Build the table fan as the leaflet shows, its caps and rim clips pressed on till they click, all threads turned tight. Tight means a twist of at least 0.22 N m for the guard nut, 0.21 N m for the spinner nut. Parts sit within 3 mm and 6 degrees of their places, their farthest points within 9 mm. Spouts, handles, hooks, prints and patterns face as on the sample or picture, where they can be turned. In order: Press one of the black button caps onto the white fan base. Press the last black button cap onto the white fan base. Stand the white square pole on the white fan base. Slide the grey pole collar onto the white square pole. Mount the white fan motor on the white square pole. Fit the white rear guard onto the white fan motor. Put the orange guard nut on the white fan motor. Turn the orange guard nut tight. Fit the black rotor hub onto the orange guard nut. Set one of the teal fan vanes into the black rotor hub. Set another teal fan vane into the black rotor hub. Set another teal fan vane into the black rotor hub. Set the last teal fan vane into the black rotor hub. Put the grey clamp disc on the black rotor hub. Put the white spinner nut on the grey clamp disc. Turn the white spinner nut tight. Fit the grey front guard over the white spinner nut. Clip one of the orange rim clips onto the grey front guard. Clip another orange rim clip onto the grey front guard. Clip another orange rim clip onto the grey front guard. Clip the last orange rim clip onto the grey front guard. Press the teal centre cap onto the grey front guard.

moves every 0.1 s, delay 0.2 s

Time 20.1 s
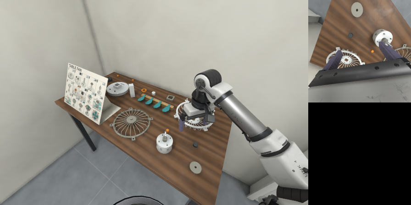C540 R545611337499600500405500470110e585584263 E482540

hold
R500498500
R500492500e500492500
R500484500e500484500
R500477500e500478500
R500473500e499475500
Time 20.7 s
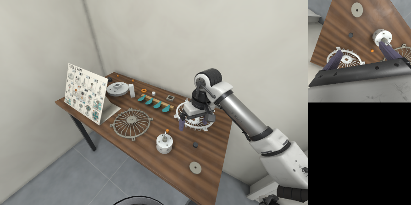C540 R545610337499600500405500470110e585583263 E482540

R500474500e500475500
R500476500e500476500
R500477500e500477500
R500476500e500476500
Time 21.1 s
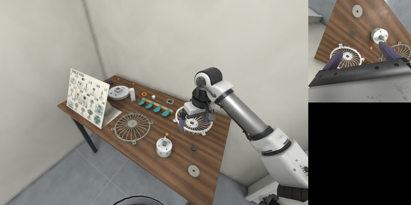C540 R545609337499600500405500470110e585584263 E482540

R500476500e500476500
R500478500e500477500
R500482500e500481499
R500488500e500486499
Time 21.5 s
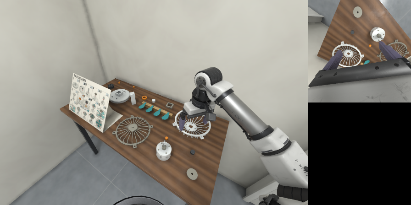C540 R545609337499600500405500470110e585582263 E482540

hold
hold
hold
hold
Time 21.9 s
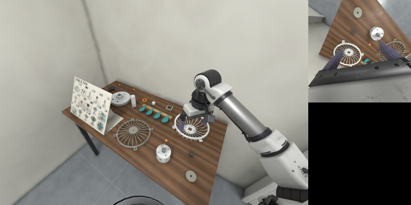C540 R545611337499600500405500470110e585584263 E482540

hold
hold
B501502498
B503506495
B506509491
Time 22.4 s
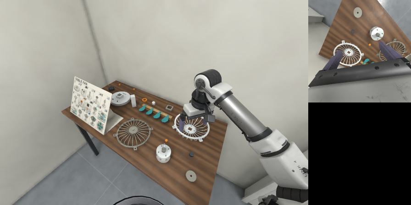C540 R545611337499600500405500470110e584584263 E482540

B508513488
B510516485
B512519483
B514522480
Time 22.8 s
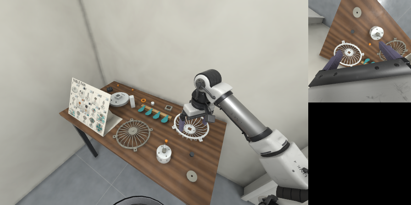C540 R545611337499600500405500470110e585584263 E482540

B516525477
B518528473
B520530471
B521532469
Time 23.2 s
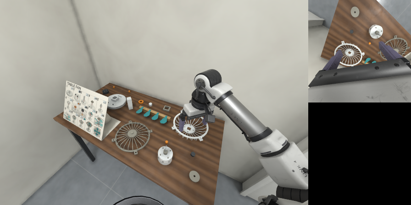C540 R545611337499600501405500470110e586584263 E482540

B523535467
B524537465
B526539463
B527541461
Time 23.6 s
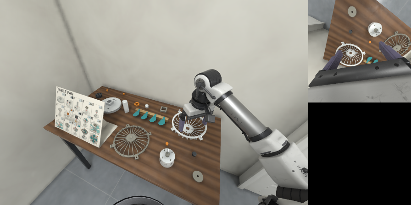C540 R545611337499600501405500470110e584584263 E482540

B528543459
B529544458
B530545457
B531545456
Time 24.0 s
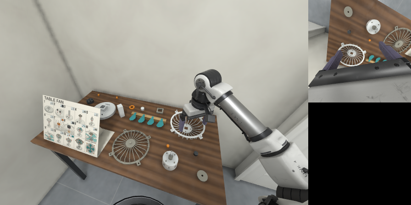C540 R545611337499600501405500470110e585584263 E482540

B531546456
B531547456
B531547456
B531547455
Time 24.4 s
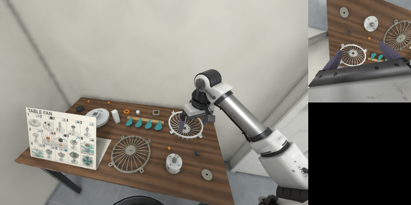C540 R545611337499600501405500470110e586584264 E482540

B531546455
B531546456
B530545457
B530544458
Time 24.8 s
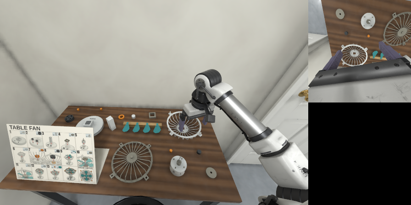C540 R545611337499600501405500470110e585584263 E482540

B529543459
B527541461
B526540462
B525538464
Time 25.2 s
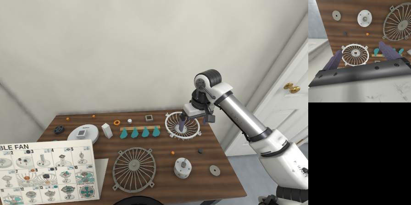C540 R545611337499600500405500470110e585584263 E482540

B524536466
B522533468
B520531470
B518529473
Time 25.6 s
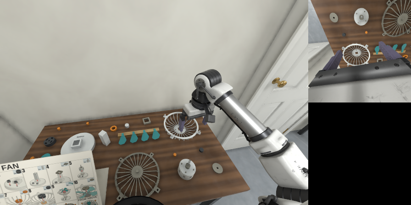C540 R545611337499600500405500470110e586584263 E482540

B516526476
B514523479
B513520481
B511516484
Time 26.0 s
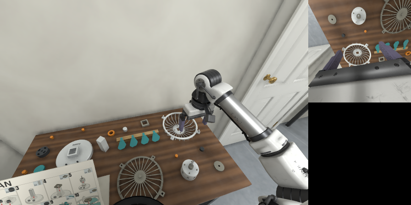C540 R545611337499600500405500470110e585584263 E482540

B509513487
B506510491
B504507494
hold
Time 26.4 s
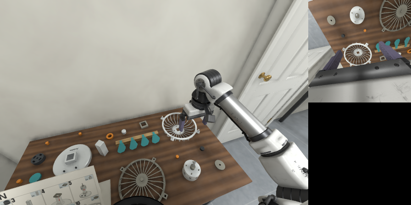C540 R545611337499600500405500470110e585584263 E482540

hold
hold
E504503
E522514
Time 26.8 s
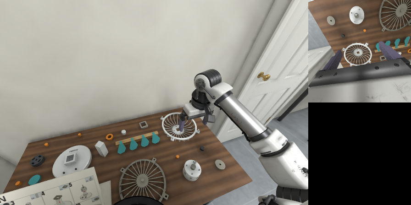C540 R545611337499600500405500470110e584584263 E482540

E548531
E568544
E569544
E548531
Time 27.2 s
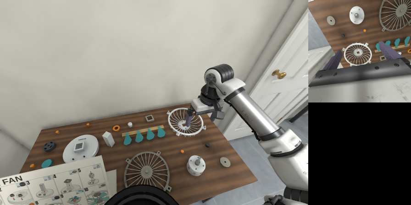C545 R560609331500600501401500484110e589582252 E490545

hold
hold
hold
hold
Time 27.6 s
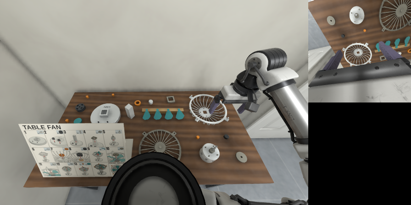C552 R576607321500600501400500500110e591580238 E500551

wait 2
R506511500500502500500e500491492
R513523500500505500460e498484485
R519531499500511500460e497480484
R521533499500516500460e498491487
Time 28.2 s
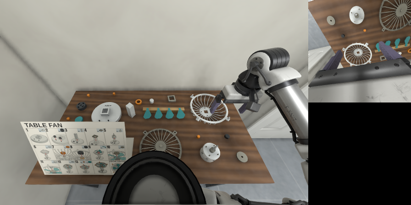C552 R578609321500600500400500502110e591576235 E500552

R521533499500519500500e498503492
R519531500500520500460
R518530500500520500460
R517527500500520499500
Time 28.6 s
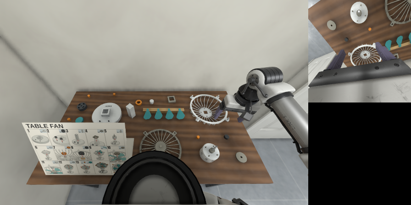C552 R586624321499600500403499524077e590577232 E500552

R517530499500520499500
R517530499500520499500
R518530500501520500500
R518529500501520500500
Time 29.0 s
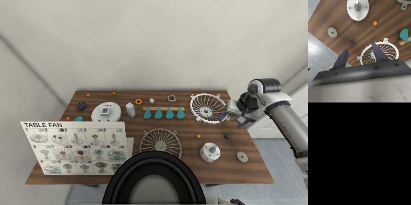C552 R593635321500600500414500551070e590581231 E500552

R517529500500520500500
R517530500500520499500
R518533500500519499500e498520503
R520535499500518500500
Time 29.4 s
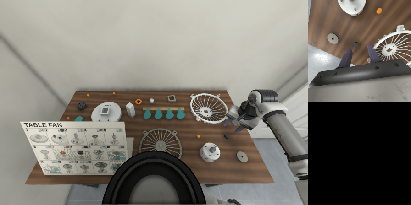C552 R601649321500600500434500576044e590587231 E500552

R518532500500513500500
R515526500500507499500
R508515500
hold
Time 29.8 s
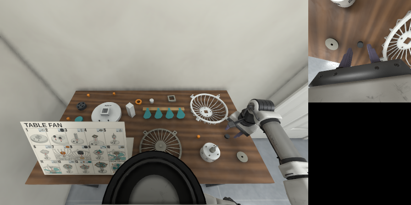C552 R607661320500600500449500586044e589594233 E500552

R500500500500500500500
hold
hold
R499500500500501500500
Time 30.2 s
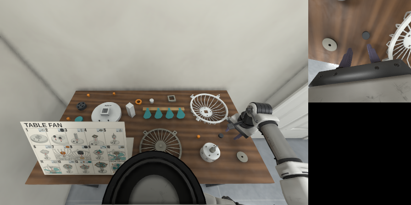C552 R609663320500600500450500587044e589595233 E500552

R495500501500506500500
R491501502500512500500
R490501503500517500500
R492501502500519500500
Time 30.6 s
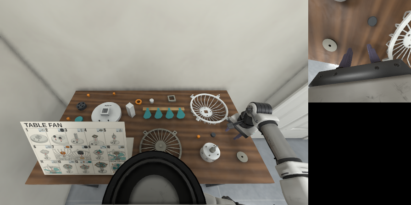C552 R608663321500600500455500589044e589595233 E500552

R493501502500519500500e498508500
R493502502501519500500
R493503502501519500500
R493502502500520500500
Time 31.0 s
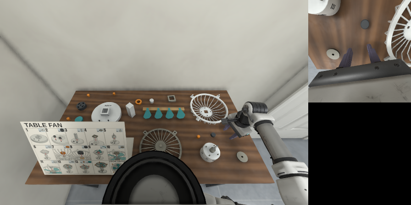C552 R604664322500600500480500598044e588598233 E500552

R493502502500519500500
R493502502500519500500
R494502502500519500500
R494502502500519500500
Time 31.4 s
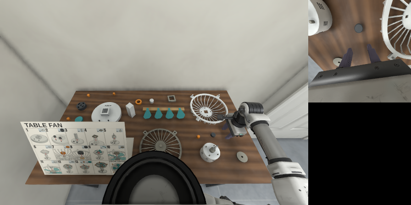C552 R601665322500600500507500600044e587600233 E500552

R493503502500519500500e497510501
R493503502500519500500
R492504502500518500500
R491505502500515500500
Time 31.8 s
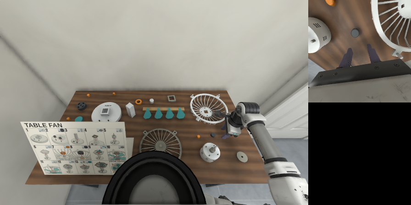C552 R598666323500600500534500594044e587604234 E500552

R493504502500509500500
hold
hold
hold
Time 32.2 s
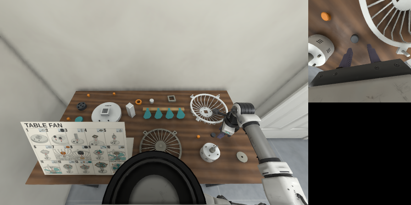C552 R596668324500600500551500586044e586606235 E500552

R493504501
R486509501
R484514501
R488515501
R493514501
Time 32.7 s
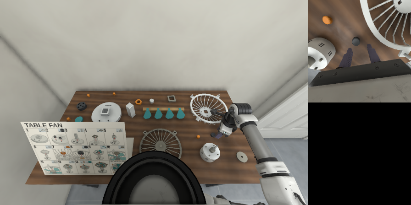C552 R592670324500600500550500586044e585607235 E500552

R497511501
R499507500
hold
hold
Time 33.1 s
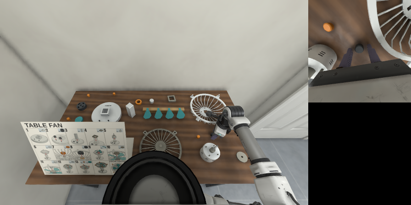C552 R589675325500600500550500586044e585610235 E500552

R501500500500500500460
R500500500500500500460
R500500500500500500460
hold
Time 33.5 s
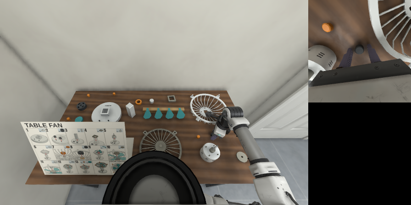C552 R589676325500600500550500586044e585610235 E500552

R500499500500500500467
hold
R500500500
hold
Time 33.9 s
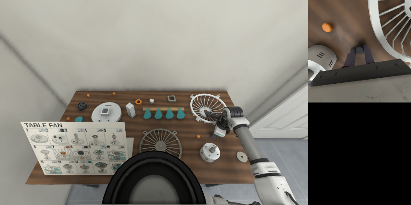C552 R589675325500600500550500586025e585609235 E500552

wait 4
R498487501e501498500
R493475502e503493501
R481468506e504492506
R467468511
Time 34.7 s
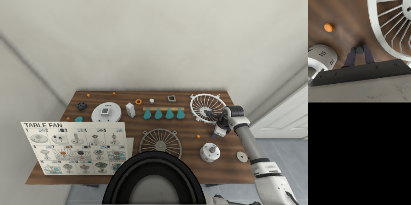C552 R588669325500600500551500586025e585608235 E500552

R457469514499501500500
R452471515
R448477516500501500500
R446483517500502500500e503493533
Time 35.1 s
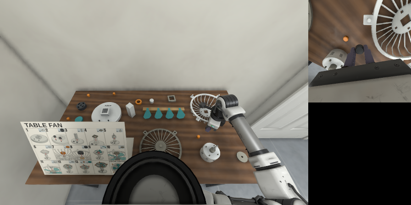C552 R573658330501600500551500586025e587605242 E500552

R444488517e504486536
R443491516500502501500e501490538
R443494515500502501500e496500540
R443495514500502500500e493503543
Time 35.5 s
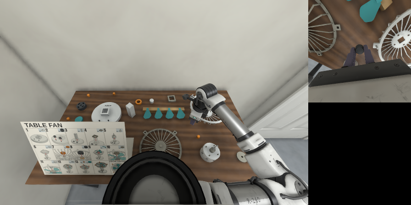C552 R547651338500600500554500584025e588601256 E500552

R442495514500502500500e494489546
R442495512500502500500e491486548
R442495511501502501500
R442496510501502500500
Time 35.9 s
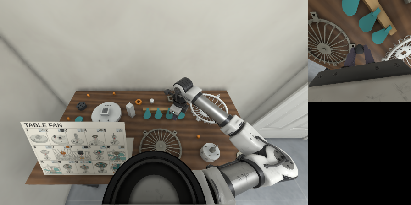C552 R523649343501600499556500583025e585598276 E500552

R441496509500502500500
R441496507500502500500
R441495505
R441496504500502501500e469488546
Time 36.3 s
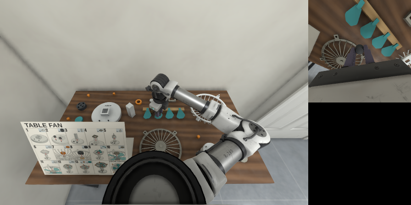C552 R502648346501600500558500581025e575598296 E500552

R441497503500502501500e465486545
R441499502501502500500e460494542
R440501501501502500500
R440504500500502501500
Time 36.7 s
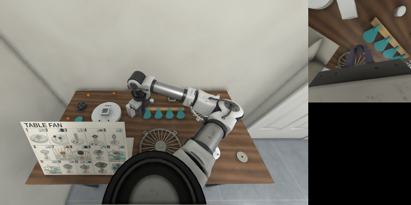C552 R478647347501600500561500580025e561594314 E500552

R441508500500502501500
R442511499
R443515498501501500500
R445519498e450511518
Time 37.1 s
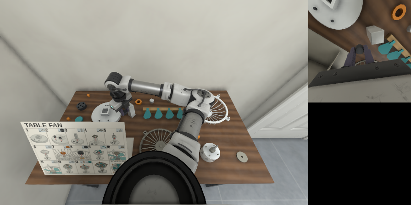C552 R453650347500600499563500578025e541596327 E500552

R450520498500501501500e455514512
R458521498500501501500
R474522499
R488524499
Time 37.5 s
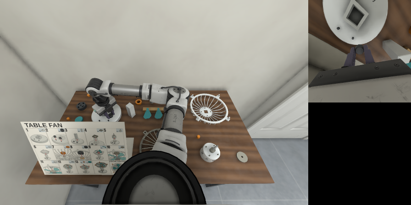C552 R433658346500600499564500577025e522600333 E500552

R497516500
hold
hold
hold
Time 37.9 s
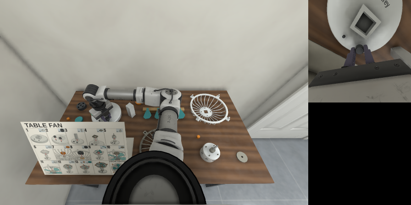C552 R430664346500600500564500577025e519603333 E500552

R501502500
R501505500
hold
hold
hold
